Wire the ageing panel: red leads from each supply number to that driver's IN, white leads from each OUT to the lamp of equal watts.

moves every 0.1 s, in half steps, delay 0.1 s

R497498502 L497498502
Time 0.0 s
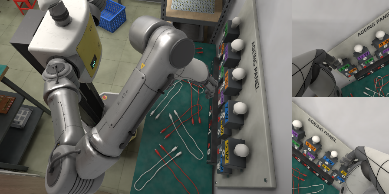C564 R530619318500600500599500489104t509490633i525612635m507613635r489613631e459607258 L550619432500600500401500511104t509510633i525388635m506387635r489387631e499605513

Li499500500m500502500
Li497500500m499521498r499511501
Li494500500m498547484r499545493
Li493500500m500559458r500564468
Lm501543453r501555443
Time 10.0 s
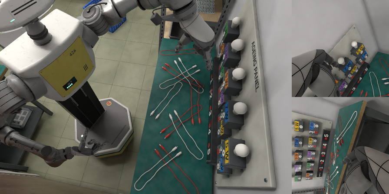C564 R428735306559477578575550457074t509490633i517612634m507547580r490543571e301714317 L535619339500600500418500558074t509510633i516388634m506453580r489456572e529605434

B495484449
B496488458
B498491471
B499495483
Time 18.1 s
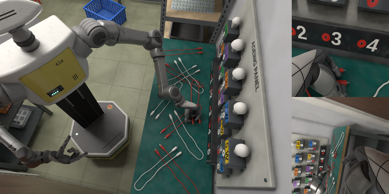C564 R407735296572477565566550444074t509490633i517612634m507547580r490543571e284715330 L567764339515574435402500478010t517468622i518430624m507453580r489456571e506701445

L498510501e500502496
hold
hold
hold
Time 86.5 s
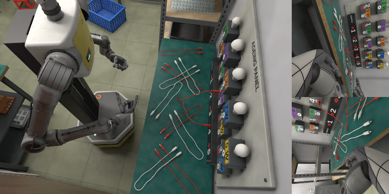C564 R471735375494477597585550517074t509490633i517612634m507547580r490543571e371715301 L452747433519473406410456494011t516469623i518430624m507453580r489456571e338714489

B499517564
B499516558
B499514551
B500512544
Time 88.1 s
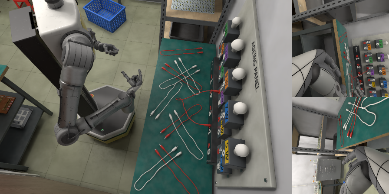C564 R474735411465477591576550542074t509490633i517612634m507547580r490543571e399714309 L438747460547473416416457467011t516469623i518430624m507453580r489456571e315714480

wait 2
R514494503497504499500t501505501i500491502
R532488506492508498500t501508501i499488502
R557480512483512499500t502511500i500486501e530508495
R579472517477518498500t502511500i500488499e534524514
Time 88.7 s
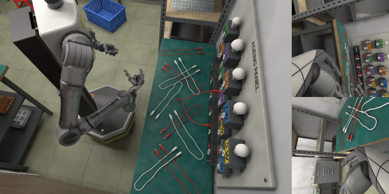C564 R481733413469484594578552535060t510498634i516601636m507547580r490543571e403715308 L438747460547473416416457467011t516469623i518430624m507453580r489456571e315714480

R591464519475524497500t502510499i500490495e530546545
R597462520475526497500t502510496i500490492e527562575
R600460521474526495500t502510493i499491490e541570592
R598462522472526496500t502510490i500490492
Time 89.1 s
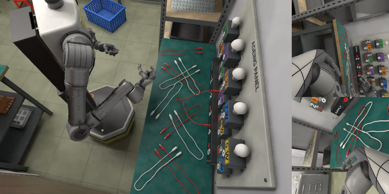C564 R500727416483500599583554514042t512510632i517588629m507547580r490543571e409723316 L438747460547473416416457467011t516469623i518430624m507453580r489456571e315714480

R601464522472528496500t502510492i500490496
R601462522472528496500t502510495i501490499
R598462522473526498500t501508498i501490500
R598464522475526497500t501506499i501495500
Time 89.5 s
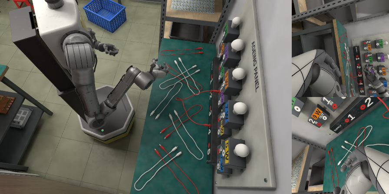C564 R522719421502521598585551487024t515522623i517576624m507547580r490543571e426736335 L438747460547473416416456467011t516469623i518430624m507453580r489456571e315714480

R599464523472526496500t501504500i501496500
R597462524472524496500t500504500
R597462524472524496500i500498500
R596468525472526496500t501505500
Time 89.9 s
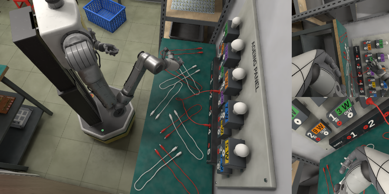C564 R544712425520539590581544462016t516527622i518571624m507547580r490543571e452738351 L438747460547473416416456467011t516469623i518430624m507453580r489456571e315714480

R581488525472526496500t500502499i500497499e590476557
R561514526472526496500t500505499i501493498m500500498r500501498e559480546
R536550527472526496500t500502500i500499500m500500501r499500500e518494541
R513582529472524496500i499502501m500500501r500500501e486506539
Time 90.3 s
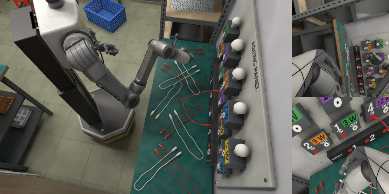C564 R562715431539558572572530437009t517532622i519566623m507547579r489544570e472733366 L438747460547473416416456467011t516469623i518430624m507453580r489456571e315714480

R501598532472524496500e488506522
R500602531472524496500e500500512
R507602526474524495500e507498519
R514598522476522496500e522492520
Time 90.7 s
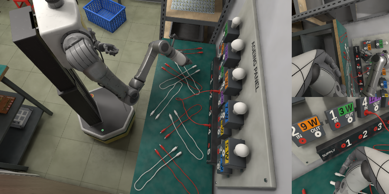C564 R564738437552569550559513420010t517532622i518570624m507547580r490543572e471734370 L438747460547473416416456467011t516469623i518430624m507453580r489456571e315714480

R529586513480518498500e533486522
R542574500483516499500e531484528
R537552496488510500500
R526528496493506500500
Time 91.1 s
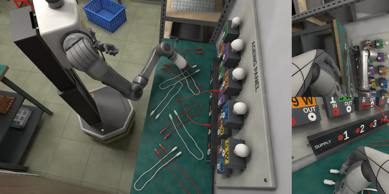C564 R572754438558574534549501413010t517532622i518570624m507547580r490543572e477731375 L438747460547473416416456467011t516469623i518430624m507453580r489456571e315714480

R511512495
hold
R499498498
hold
hold
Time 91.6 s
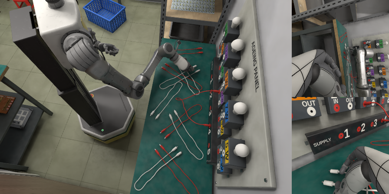C564 R574756437558574532548500412010t517532622i518570624m507547580r490543572e478731376 L438747460547473416416456467011t516469623i518430624m507453580r489456571e315714480

hold
R499496498
hold
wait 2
R508504505
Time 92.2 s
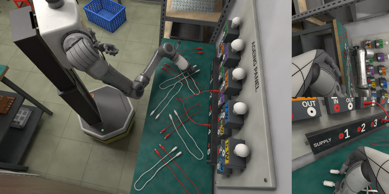C564 R574756437558574532548500412010t517532622i518570624m507547580r490543572e478731376 L438747460547473416416456467011t516469623i518430624m507453580r489456571e315714480

R520512513500498500500
R531522521500496500500
R535528523500494500500
R525530518
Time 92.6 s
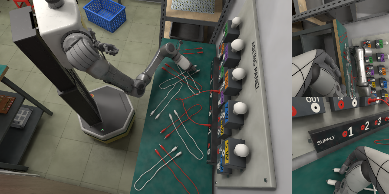C564 R578759440558575533550500413010t517532622i518570624m507547580r490543572e480729379 L438747460547473416416456467011t516469623i518430624m507453580r489456571e315714480

R511528507
R503522501
R499514498e505498497
R499508498
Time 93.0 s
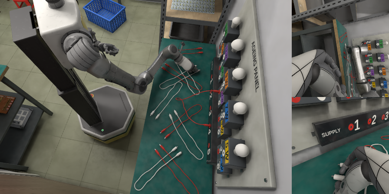C564 R582765443557575534551500414010t517532622i518570624m507547580r490543572e482727382 L438747460547473416416456467011t516469623i518430624m507453580r489456571e315714480

hold
hold
Rt500501500i500498500
Rt501504500i501495500
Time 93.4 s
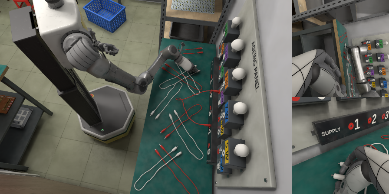C564 R582766443558574534551500414010t517532622i518569624m507547580r490543572e483727382 L438747460547473416416456467011t516469623i518430624m507453580r489456571e315714480

hold
Rt501504500i501495500
Rt500504501i500495500
Ri500495500
